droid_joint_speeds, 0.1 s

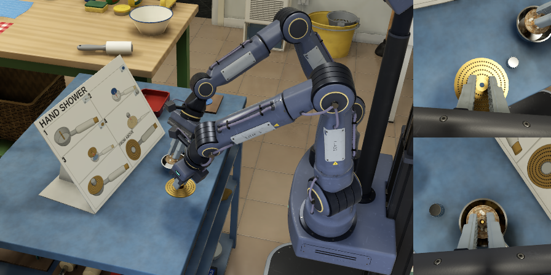R joints -35 42 -9 87 3 35 149, 534 86 57, 28 40 -87, 82 -57 1, 13. L joints -49 13 -62 112 16 37 128, 467 240 86, 41 -22 -89, -47 -88 0, 17. Torso joints 369. Base. Camera 131 1280 1030, 20 -78 -59, -97 -25 1

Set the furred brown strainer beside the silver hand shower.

[-0.08, -0.39, -0.10, 0.33, -0.02, 0.04, 0.07, 1.00, -0.01, 0.00, 0.00, 0.00, -0.01, 0.00, 0.01, 1.00, 0.000, 0.000, 0.000, 0.00]
